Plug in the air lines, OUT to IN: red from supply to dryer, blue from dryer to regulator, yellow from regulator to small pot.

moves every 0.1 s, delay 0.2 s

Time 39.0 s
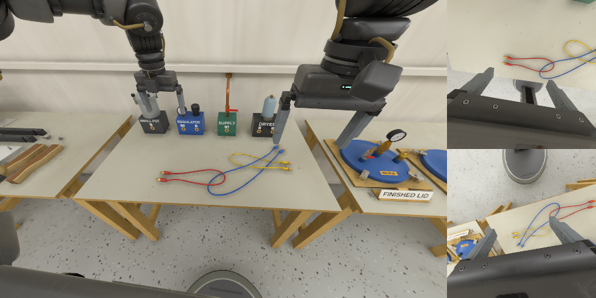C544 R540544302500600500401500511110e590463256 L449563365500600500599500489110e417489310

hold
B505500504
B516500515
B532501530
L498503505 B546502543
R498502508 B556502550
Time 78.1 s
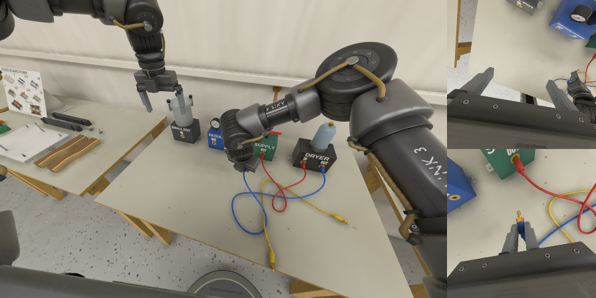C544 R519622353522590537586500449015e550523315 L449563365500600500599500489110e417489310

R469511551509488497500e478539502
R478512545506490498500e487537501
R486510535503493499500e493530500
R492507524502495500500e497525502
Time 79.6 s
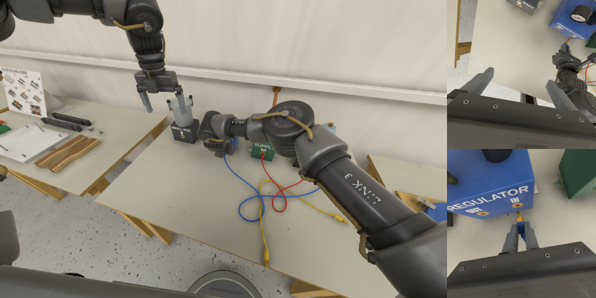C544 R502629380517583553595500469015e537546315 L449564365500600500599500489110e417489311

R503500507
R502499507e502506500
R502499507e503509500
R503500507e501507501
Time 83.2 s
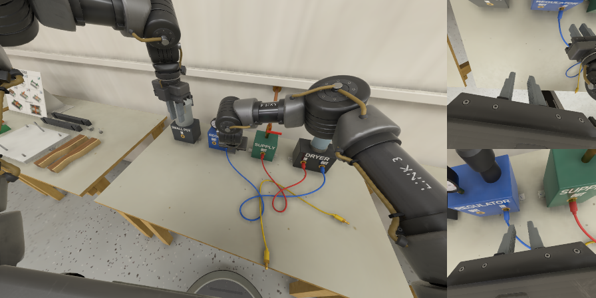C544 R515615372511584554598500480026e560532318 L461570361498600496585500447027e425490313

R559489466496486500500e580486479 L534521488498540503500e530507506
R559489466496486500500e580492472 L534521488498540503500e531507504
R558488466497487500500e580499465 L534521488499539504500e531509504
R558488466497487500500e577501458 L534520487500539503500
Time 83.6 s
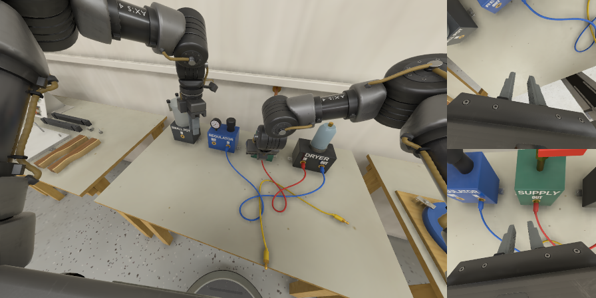C544 R541610357500586551600500501026e599523310 L476581356490599496536500407027e441493316

R559488466497486499500 L534521487500540503500
R558488466497486499500 L533521488501540504500
R559488466497486499500 L534521488501540504500
R558488467497486499500 L535521488502540503500
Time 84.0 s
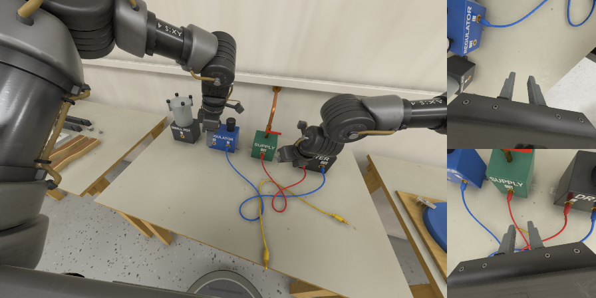C544 R561606345492587548598500518026e622523296 L488588351485599502488500401027e450495316

R553490469497487499500e546509435 L534521488502539503500e525510498
R548490472498489499500e535509440 L533522488503540502500e521515502
R537492478498491499500 L533521488503539502500e519516503
R528494483498493499500 L533521488503539502500e517517503
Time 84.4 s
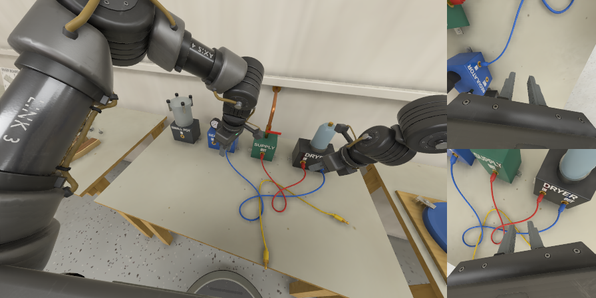C544 R585601332484589542593499536026e645527270 L502597347484598513437500423027e463498315

R518496489 L533521489503539501500e516517503
R511498494499498500500 L533521489504539501500e515514501
R505499498 L534521489504540500500e512517504
L534521487504540500500e509518505
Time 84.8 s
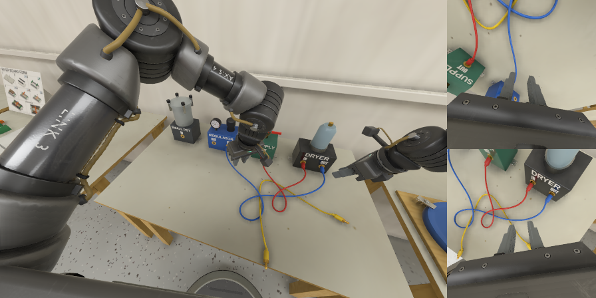C544 R597598324481590539589499546026e653530254 L516605342491597524405500468027e471505316

L531519489503537499500e504521508
L527517490503533499500e501521509
L522515492503527498500e497522511
L517511494502520498500e496520510
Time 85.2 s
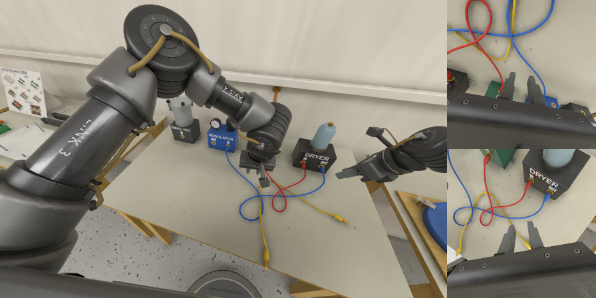C544 R599598324480590538589500546026e654531253 L531615337508595530404500528027e475514319

L511507496501513499500e497513506
L506503498501507500500e498506503
L503501499500503500500e500502501
hold
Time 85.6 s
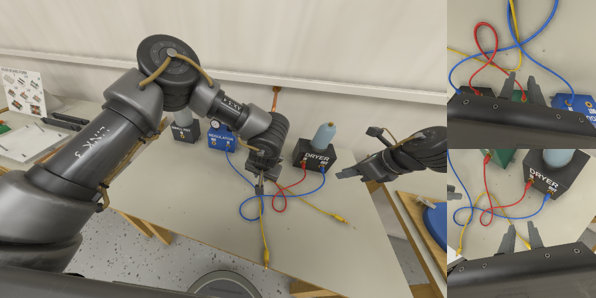C544 R599598324480590538589500546026e654531253 L537619334517594529414500550027e474520321

hold
L499500500
hold
hold
L501509503
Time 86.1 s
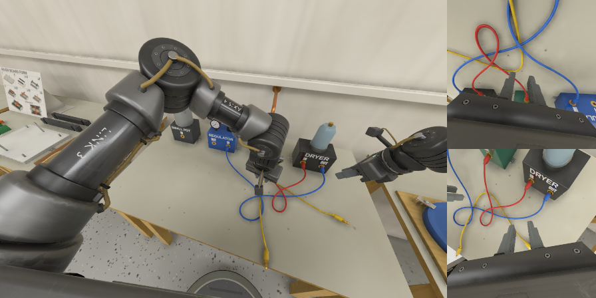C544 R599598324480590538589500546026e654531253 L538619334518594529415500553027e475520321

L503518506
L505528509501501500500e503530507
L506531511e502537508
L506532510e501538507
L505527509e500533505
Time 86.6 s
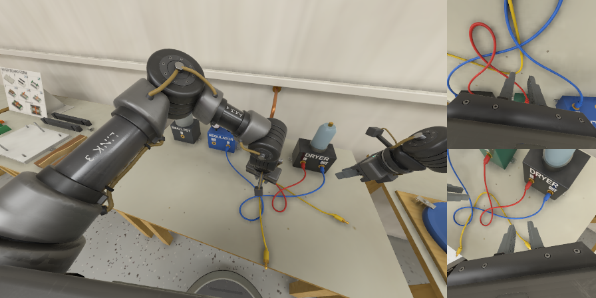C544 R599598324480590538589500546026e654531253 L539625336518594529415500553027e476527323

L504520506
L502514504
L501508502
L500504501e496508502
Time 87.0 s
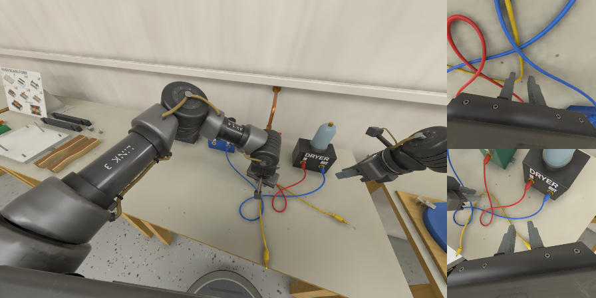C544 R599598324480590538589500546026e654531253 L542638340518594529415500553027e477541324

hold
hold
hold
L501500500500500500474
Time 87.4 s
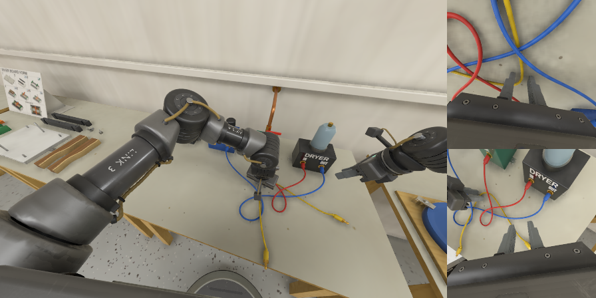C544 R599598324480590538589500546026e654531253 L542640341518594529415500553027e476544325

hold
hold
hold
hold
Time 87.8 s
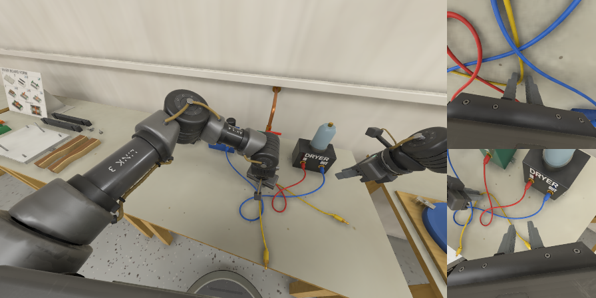C544 R599598324480590538589500546026e654531253 L542640341518594529415500553011e476544325

hold
hold
hold
L497491502
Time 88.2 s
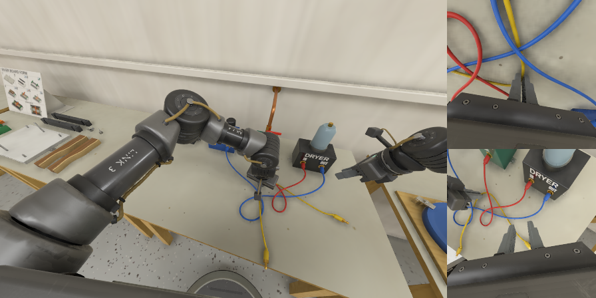C544 R599598324480590538589500546026e654531253 L542640341518594529415500553005e476544325

L493482505
L487475509
L480474512
L472474516
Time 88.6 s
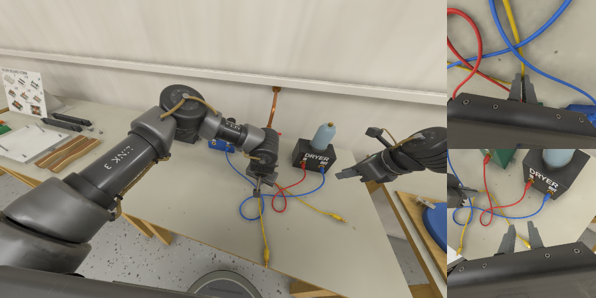C544 R599598324480590538589500546026e654531253 L539634342518594529416500554005e473539326

L467478518
L462482519
L460486519
L458488518
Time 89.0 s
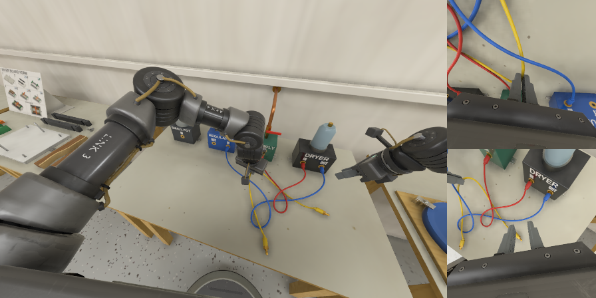C544 R599598324480590538589500546026e654531253 L527625349518594529415500553005e459532330

L457489517e457489504
L457491515e457490502
L456492514e457490500
L456494512e457493499
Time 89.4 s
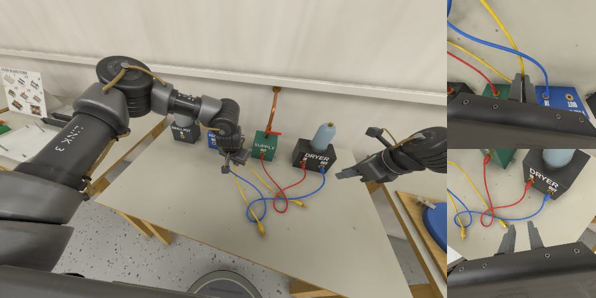C544 R599598324480590538589500546026e654531253 L510620356518594529415500553005e442527332

L455496510e456494497
L453497509
L453498507
L453499505
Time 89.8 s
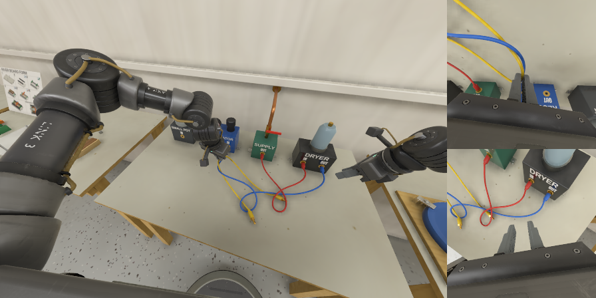C544 R599598324480590538589500546026e654531253 L494618360518594529415500553005e429525331

L453501503
L453502502
L453503502e458501486
L454505501e458501484
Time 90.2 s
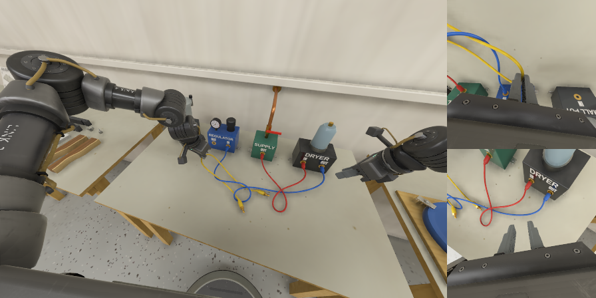C544 R599598324480590538589500546026e654531253 L475618362518594529415500553005e411526328

L454506500e460504483
L454508499e461507482
L454509499e463508481
L455511499e464511480
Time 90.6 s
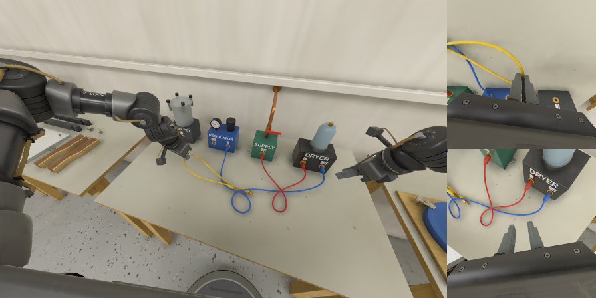C544 R599598324480590538589500546026e654531253 L454620362518594529415500553005e390528320

L455513499e464513478
L457516499e467521479
L458518499
L458521500
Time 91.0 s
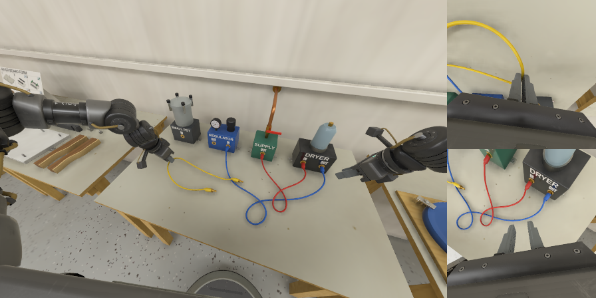C544 R599598324480590538589500546026e654531253 L438625362518594529416500554005e379531314

L460522501
L466521500
L474517500
R500500500 L483512500
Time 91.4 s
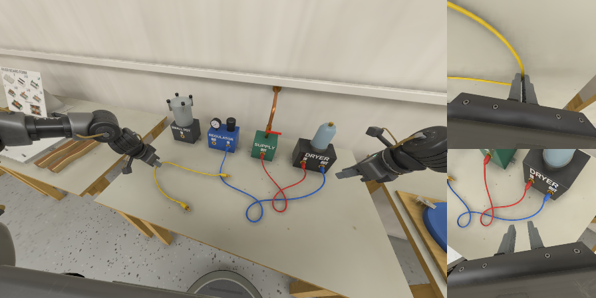C544 R599598324480590538589500546026e654531253 L421633362518594529416500554005e368539306

L490507500
L495503500
hold
hold
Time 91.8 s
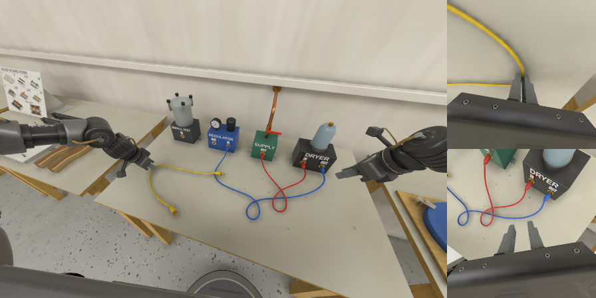C544 R599598324480590538589500546026e654531253 L415638362518594529416500554005e365543302

L500500500
hold
L500500500500500500525
hold
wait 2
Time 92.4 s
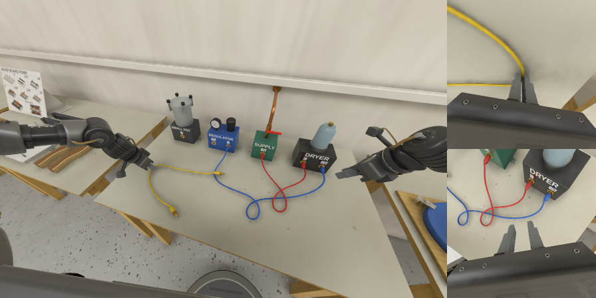C544 R599598324480590538589500546026e654531253 L415638362518594529416500554005e365543302

hold
hold
hold
hold
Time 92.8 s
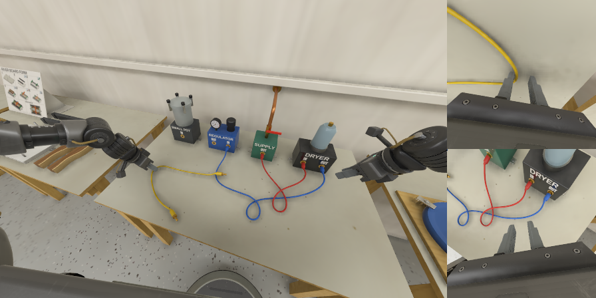C544 R599598324480590538589500546026e654531253 L415638362518594529416500553030e365543302

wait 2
L499495499
L498487497
L499478494500502500500
L501470491501504499500
L511465491501509499500
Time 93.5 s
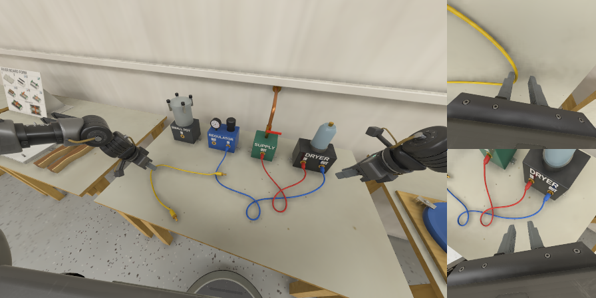C544 R599598324480590538589500546026e654531253 L414633361519594529416500554030e363541300

L526464492502516498500
L543467495503523497496
L555471497504528496500
L563478498503531495500
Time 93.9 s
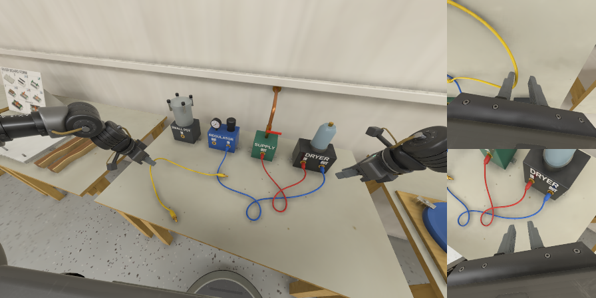C544 R599598324480590538589500546026e654531253 L421621358525593528425500567030e362537298

L567485498503532495500e528492528
L568494498502532494500e533495531
L568501498502532493500e539499533
L563509498501529494500e539508532
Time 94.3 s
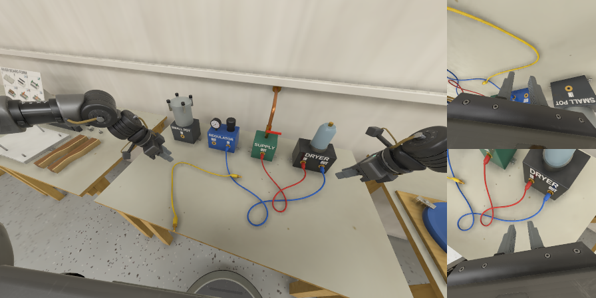C544 R599598324480590538589500546026e654531253 L450613357543589516466500594026e374532309

L558514498501527494500e540510530
L547516498500523495500e536513525
L537515498500519496500e533510520
L525511499500513497500
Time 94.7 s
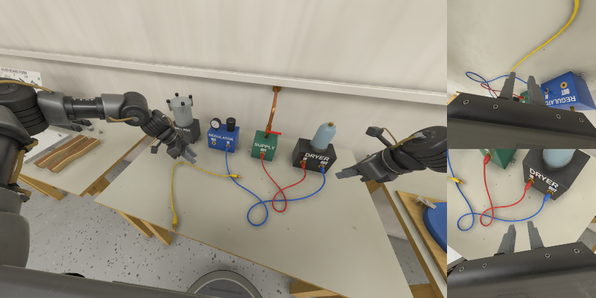C544 R599598324480590538589500546026e654531253 L473617356552585498504500600026e390535321

L515507499500507498500
L507503500500503499500
L502501500
hold
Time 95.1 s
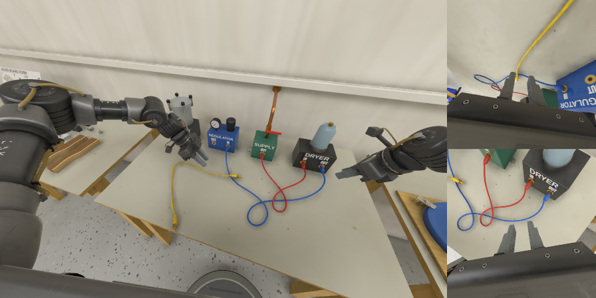C544 R599598324480590538589500546026e654531253 L481621356554584491516500599026e396538325

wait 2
L509501498
L520503497
L530506495500500501500
L534508494500500502500
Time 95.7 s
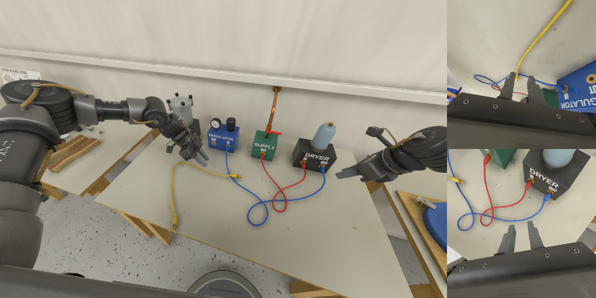C544 R599598324480590538589500546026e654531253 L482621356554584491517500599026e398538326

L536510494501500502500
L536511494
L534514494500500501500
L532516494500500501500
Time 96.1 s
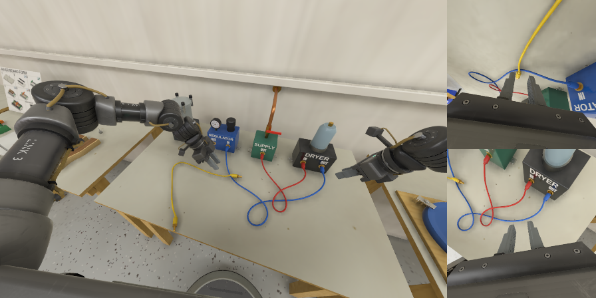C544 R599598324480590538589500546026e654531253 L495624353552585491517500599026e408540330

L527519495
L521520497
L512518498
L506514499
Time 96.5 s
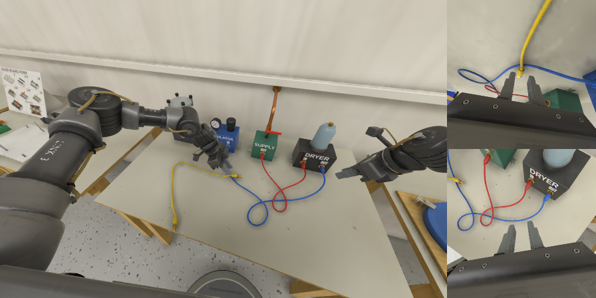C544 R599598324480590538589500546026e654531253 L508631351551585491517500599026e420545333

L503509499
hold
L501501500
L500500500500500500474
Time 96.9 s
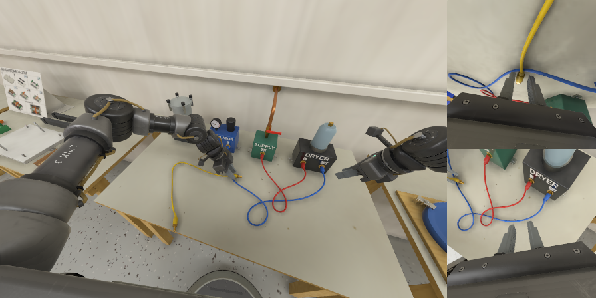C544 R599598324480590538589500546026e654531253 L512637351551585491517500599026e425550334

hold
hold
hold
hold
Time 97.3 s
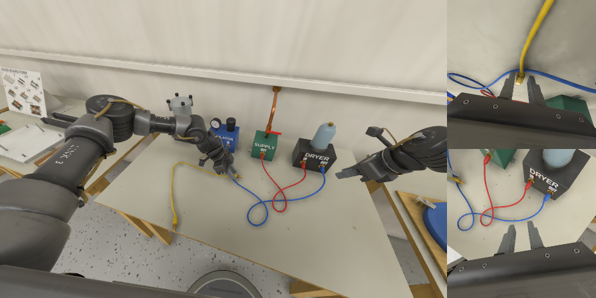C544 R599598324480590538589500546026e654531253 L512637351551585491517500599016e425550334

hold
hold
hold
L496488500500500498500
L491477502500500496500
